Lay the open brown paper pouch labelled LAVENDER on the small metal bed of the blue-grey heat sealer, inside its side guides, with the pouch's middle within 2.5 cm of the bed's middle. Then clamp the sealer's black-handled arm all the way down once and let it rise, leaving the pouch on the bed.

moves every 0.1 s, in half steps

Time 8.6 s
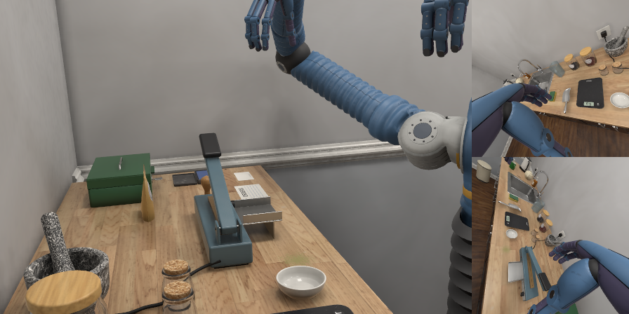C514 R522503532500600500443500418116t515473639i523611642m506611642r489611637e546516654 L572504423500600500557500582116t515527639i523389642m506389642r489389637e698485400

R504496501 L504496501
R497500501500502500500t500503501i500496500m500496500r500496500
R489504502499504502500t500506502i500493500m500493500r500493500
R470516506499508504500t500509502i500490500m500490500r500490500
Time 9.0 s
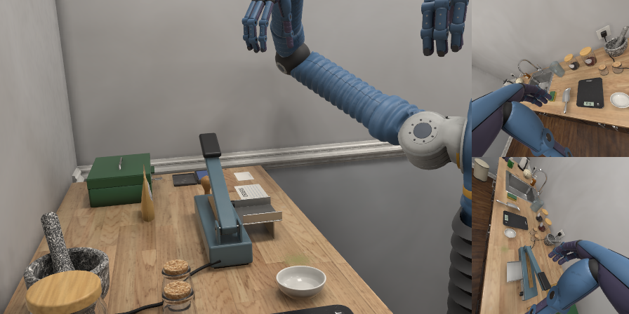C514 R520504532499600500441499419113t515478640i523605642m506606642r490606637e545517654 L572504423500600500557500582116t515527639i523389642m506389642r489389637e698485400

R450528509496514505500t500510501i500490500m500490500r500490500
R431538512495518507500t500509503i500490500m500489500r500489500
R420544514495522509500t500509501i500490500m500489500r500489500
R413548514496524509500t500511500i500489500m500489500r500489500
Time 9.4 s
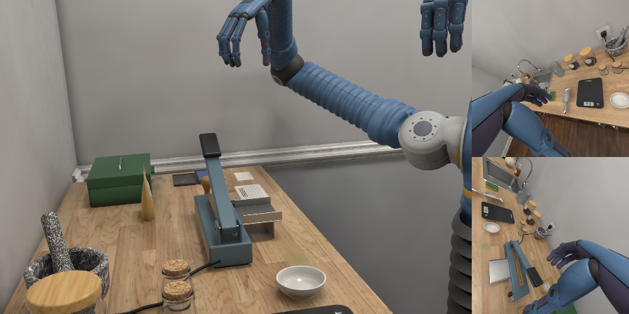C514 R504514535495600496431494428086t515490643i523592642m506591642r490592637e541526656 L572504423500600500557500582116t515527639i523389642m506389642r489389637e698485400

R411550513496524509500t500512500i500489500m500489500r500490500
R411550513496524511500t500505500i500489500m500489500r500490500e490540509
R411550513496524511500t500504500i500489500m500489500r500489500e496534511
R413548514496524511500i500489500m500490500r500489500e500524511
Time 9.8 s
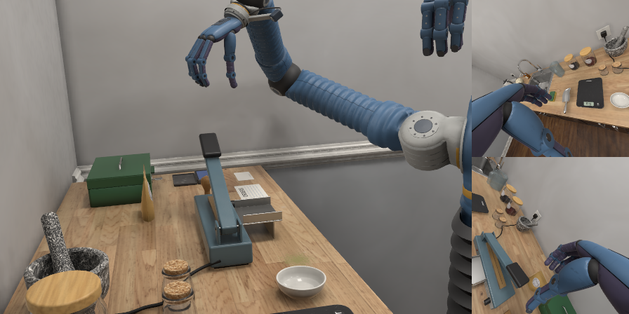C514 R484525537488599495420487441066t515497643i523577642m506577642r490578637e539534658 L572504423500600500557500582116t515527639i523389642m506389642r489389637e698485400

R411550513494524511500t500506499i500489500m500490500r500489500e502518507
R409550514494524511500t500506501i500489500m500489500r500489500
R409550514496524509500t499507501i500490500m500489500r500489500 L504498500
R415546515496524509500t500509501i500495500m500495500r500495500
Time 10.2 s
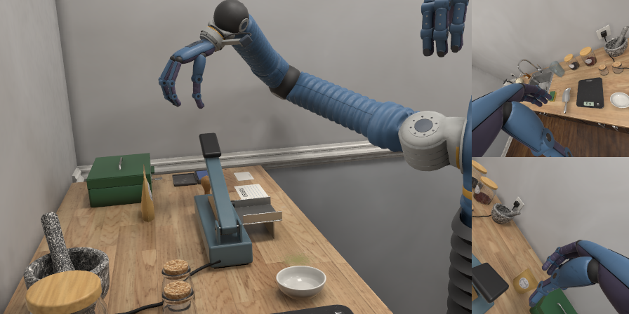C514 R467535540482598494413481455046t515504643i523565642m506565642r490566638e539537659 L572504423500600500557500582116t515527639i523389642m506389642r489389637e698485400

R427540513496522509500t500511501i500495500m500495500r500495500
R445530509497516507500t500511501
R464518505498510506500t500512500m500497500
R481508504t500501500i500498500
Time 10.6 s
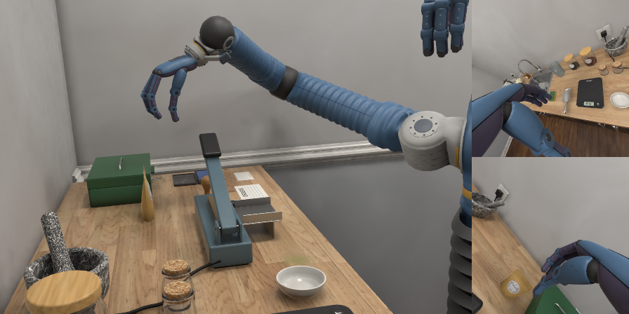C514 R453543542477597494409476466026t515519644i523560642m506560642r490561637e538537658 L572504423500600500557500582116t515527639i523389642m506389642r489389637e699485400

R495500502499502502500t500504500i500496499m500498499
Rt500501500i500500499m500499500
Rt500505500i500501500m500501500
Rt500502500i500501500m501500500
Rt500506500i500497499m500499499
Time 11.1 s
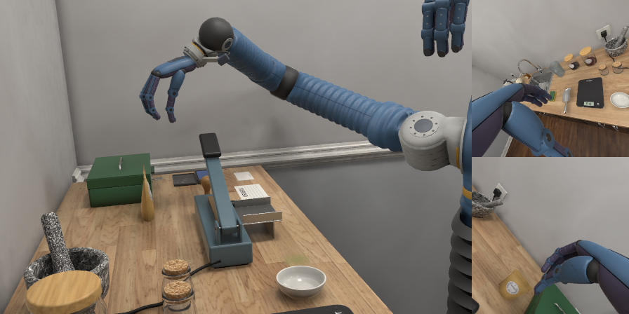C514 R453543542477597494409476467023t515522644i523559642m506560642r490561637e538537658 L572504423500600500557500582116t515527639i523389642m506389642r489389637e699485400

Rt500501500i500501500m499500500
R506494500m500501501
R506490500t500499500i500502501m500501501
hold
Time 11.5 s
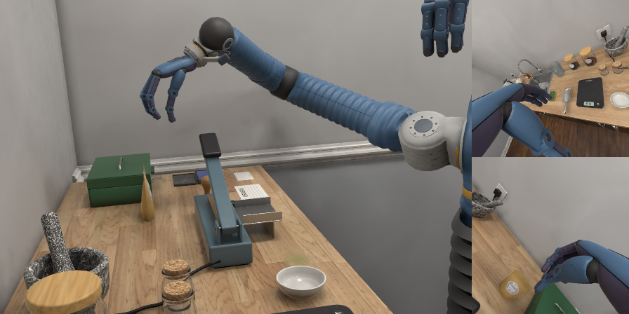C514 R453542542477597494409476466022t515523644i523560642m506560642r490561637e538537658 L572504423500600500557500582116t515527639i523389642m506389642r489389637e698485400

hold
hold
hold
R500502500
R491512496e501490498
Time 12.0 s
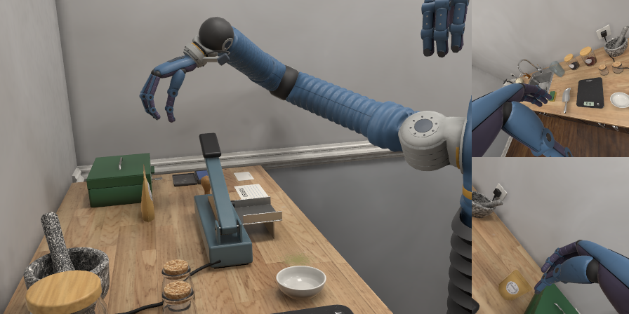C514 R452543542477597494409476466022t515523644i523560642m506560642r490561637e538537658 L572504423500600500557500582116t515527639i523389642m506389642r489389637e698485400

R481526493e502480494
R471540491e505472493
R465552491e504468489
R462556492e505462487
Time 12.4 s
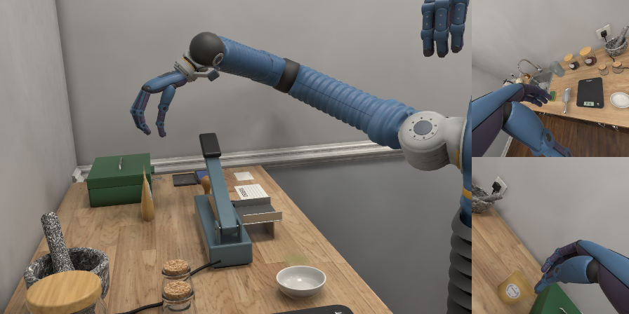C514 R445553540477597494409476466022t515523645i523560642m506560642r490561637e540531657 L572504423500600500557500582116t515527639i523389642m506389642r489389637e698486400

R464558495e502460484
R467556498e502462484
R472548500e498468482 L504496501
R478540500e498476484
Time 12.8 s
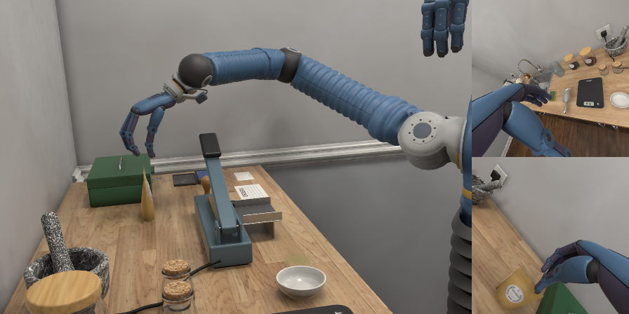C514 R438565539477597494409476466022t515523644i523560642m506560642r490561637e541523654 L572504423500600500557500582116t515527639i523389642m506389642r489389637e698485400

R487524501e496484488
R496512500e495494492
hold
hold
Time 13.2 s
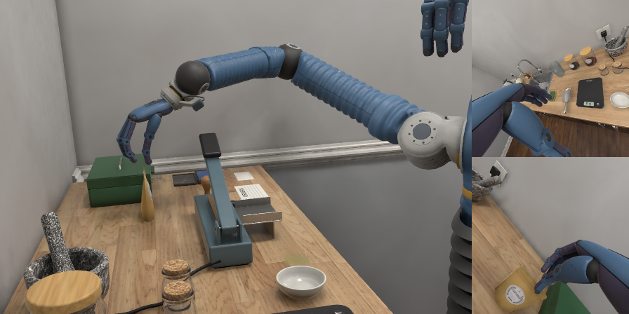C514 R437568539477597494409476466022t515523644i523560642m506560642r490561637e541520653 L572504423500600500557500582116t515527639i523389642m506389642r489389637e698485400

hold
R504504501
R506512502
R507524505
R507530505498502499500t500501500i500498500m500498500r500498500
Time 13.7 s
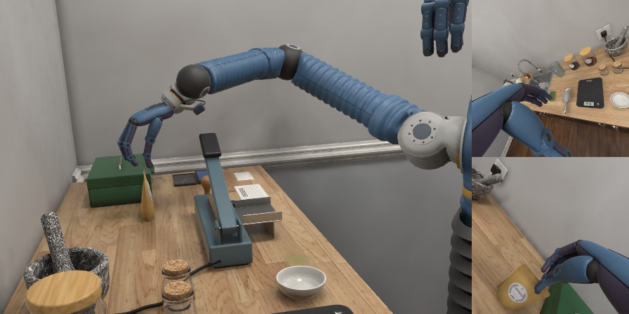C514 R437571539477597494409476467022t515523645i523560642m506560642r490561637e542520653 L572504423500600500557500582116t515527639i523389642m506389642r489389637e698485400

R507528503t500505500i500495500m500494500r500495500
R506518502r500495500
R504506501t500504500i500495500m500494500r500495500
R504498501t500504499i500495500m500494499r500495500
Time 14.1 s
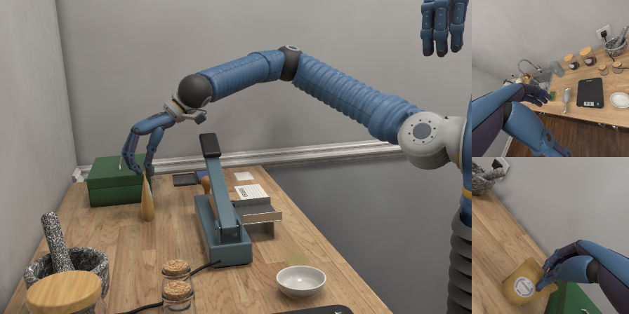C514 R438576540477597493408476467012t515527645i523555642m506555642r490556638e541521654 L572504423500600500557500582116t515527639i523389642m506389642r489389637e698485400

Rt500504499i500495500m500494499r500495500
Rt500504500i500495500m500495500r500495500
Rt500505499i500495500m500496500r500495500
Rt500502500i500499499m500501500r500494500
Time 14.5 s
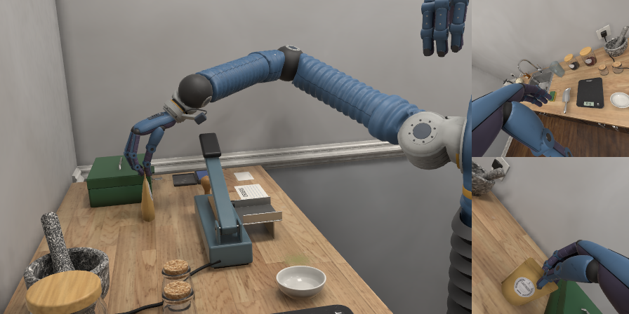C514 R438576540477597493408476468002t515532644i523549643m506548642r490549638e542521654 L572504423500600500557500582116t515527639i523389642m506389642r489389637e698485400

Rt500507500i499498498m500500499
Rt500510499i498496497m500499498
Rt500511499i498494497r500498499
R508492501t501510499i499493497m500498499
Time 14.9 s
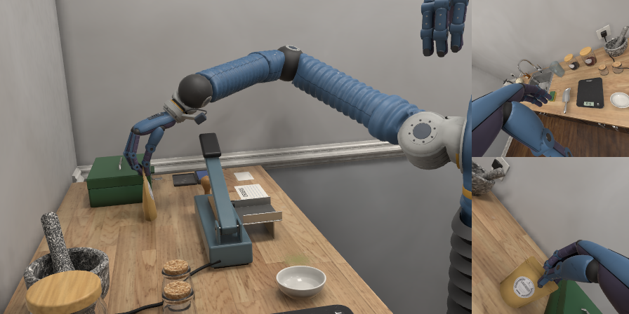C514 R438576540477597493408476468000t515534644i523550642m506548641r490546638e542521654 L572504423500600500557500582116t515527639i523389642m506389642r489389637e698485400

R515484501m500497499r500497499
R521470502502498494500r500498499
R524456498502498488500
R513448488503498480500
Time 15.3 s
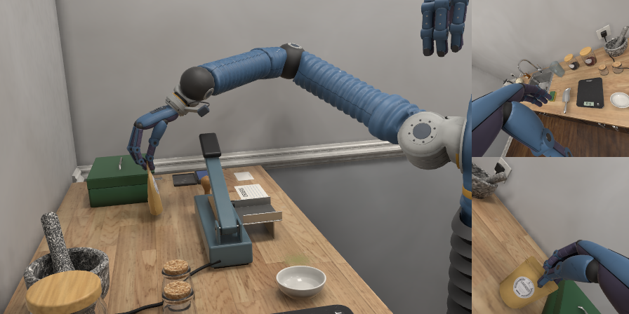C514 R441572540481598494408480467000t515534644i523550642m506548641r489545638e543519654 L572504423500600500557500582116t515527639i523389642m506389642r489389637e699485400

R492444476506498472500
R481448467507500466500e435512441
R481456465507500466500e435508435
R497466469505500465500e445500436
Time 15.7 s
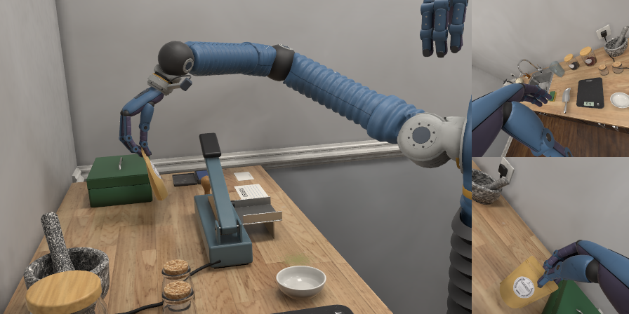C514 R439562534503600498406502466000t515534644i523550642m506548641r489545638e532520643 L572504423500600500557500582116t515527639i523389642m506389642r489389637e698485400

R513478471505500465500
R530490473505500465500
R540502473507500464500
R543508476506502466500
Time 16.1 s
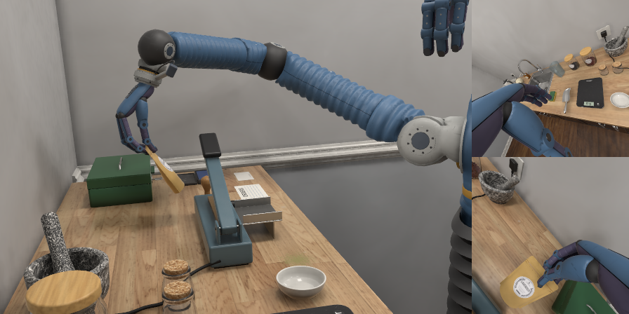C514 R445560528529596502410528466000t515534644i523550642m506548641r489545638e526517633 L572504423500600500557500582116t515527639i523389642m506389642r489389637e699485400

R541510477506502468500
R534508483504500474500
R526504488503500482500
R517500496502500490500
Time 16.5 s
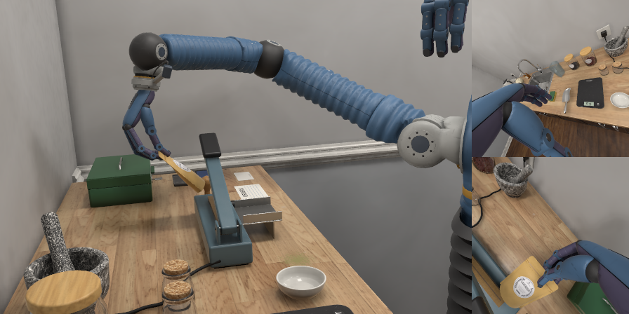C514 R453562525546588505417546468000t515534644i523550642m506548641r489545638e523516628 L572504423500600500557500582116t515527639i523389642m506389642r489389637e699485400

hold
R504496500
hold
hold
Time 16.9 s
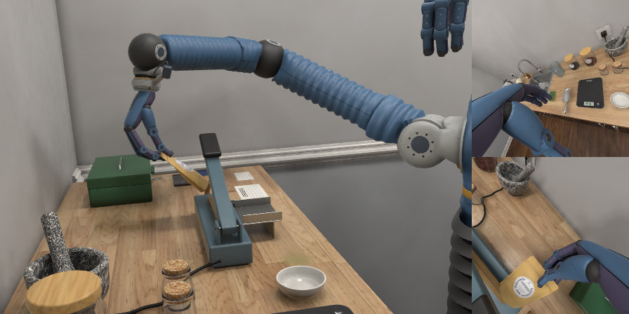C514 R454563524548588506418547468000t515534644i523550642m506548641r489545638e523515627 L572504423500600500557500582116t515527639i523389642m506389642r489389637e699485400

R506500496500500496500
R512504490502500490500
R520514480503500482500
R527522469503500475500
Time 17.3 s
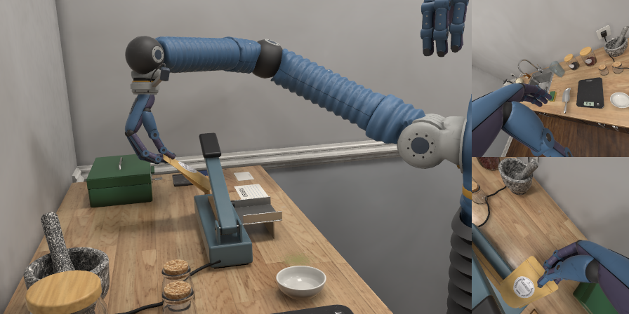C514 R456564522554584507421553469000t515534644i523550642m506548641r489545638e521515624 L572504423500600500557500582116t515527639i523389642m506389642r489389637e699485400

R532530461505500470500
R535532458507498466500m500498500r501497499
R538534457505498464500
R542534458505500464500
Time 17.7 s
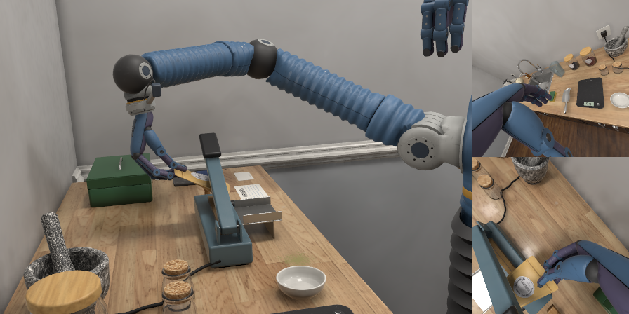C514 R463571513572568510437572471000t515534644i523550642m506547642r490545638e516515614 L572504423500600500557500582116t515527639i523389642m506389642r489389637e698485400

R549538461505500464500
R557540464505500465500
R556540472503500469500
R553532479502502477500
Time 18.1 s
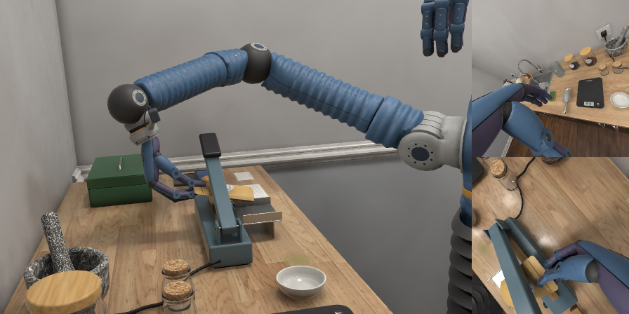C514 R475579506587548513456586474000t515534644i523550642m506547642r490545638e512518606 L572504423500600500557500582116t515527639i523389642m506389642r489389637e699485400

R545522487e495506492
R541510494500500500500
R536500501499500508500
R533496504497500514500
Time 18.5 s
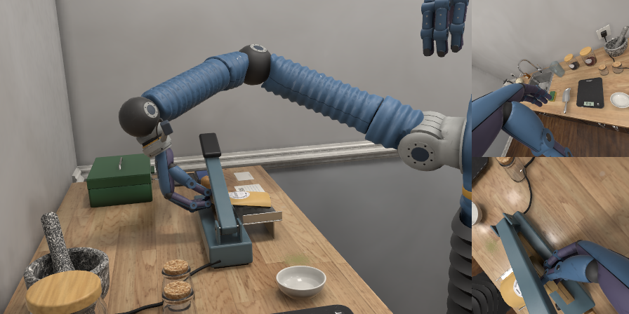C514 R483583504588546513458587474000t515534644i523550642m506547642r490545638e512518608 L572504423500600500557500582116t515527639i523389642m506389642r489389637e699485400

R528496504497500514500
R522496504498500512500t500508500i499495499r500498499
R514496503t500503500i500498500m500499500r500499500
Rt500499500i500500499m500501500r500501500
